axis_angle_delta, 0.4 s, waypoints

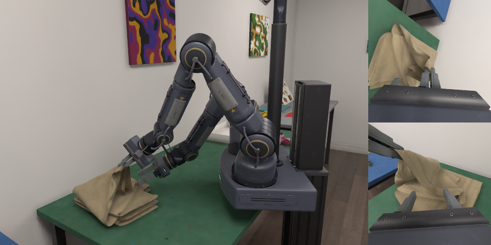R 499 52 917, 86 21 -46, 24 -97 0, 71. L 546 129 1002, 75 -17 -64, 62 -14 77, 3. Base. Camera 210 1107 1416, 10 -97 -24, -100 -10 -2

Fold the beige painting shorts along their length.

right position: 0.4 1.2 -1.0; rotation: 0.38 -0.92 -0.01 2.0
left position: 0.0 0.0 0.0; rotation: -0.40 -0.18 -0.90 0.1; gripper: 0.5
base: 0.0 0.0 0.0
